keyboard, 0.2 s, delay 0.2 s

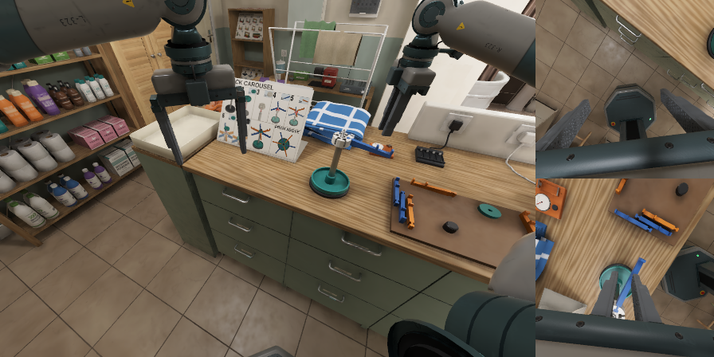R 344 284 526, -1 100 0, -14 0 -99, 25. L -124 255 366, 0 100 0, 96 0 30, 128. Base. Camera 540, 0 67 74, 100 0 0

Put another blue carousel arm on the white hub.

R> d24 f47 s1 q15
